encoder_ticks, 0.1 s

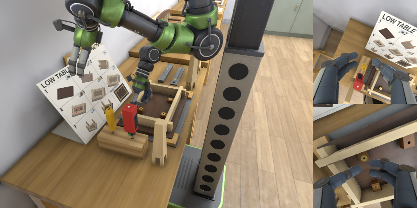R joints -58 -10 85 17 -38 154, 253 99 834, 0 0 -100, -26 -96 0, 16, tips 0 -17 130, 12 16 131, -12 15 130. L joints 41 -19 139 47 -111 81, 350 333 1120, 34 13 -93, 31 -95 -2, 33, tips 0 26 145, 12 -25 146, -12 -25 146. Torso joints 816. Base. Camera -54 781 1413, 26 -75 -61, -94 -33 0
1383,1938,3012,2244,1618,3796,16,0,-17,130,12,16,131,-12,15,130,2512,1830,3634,2582,789,2966,33,0,26,145,12,-25,146,-12,-25,146,816,0,0,2048

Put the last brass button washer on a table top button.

1396,1929,3025,2279,1603,3737,16,0,-17,130,12,16,131,-12,16,130,2512,1830,3634,2582,790,2967,33,0,25,145,12,-24,146,-12,-24,146,816,0,0,2048
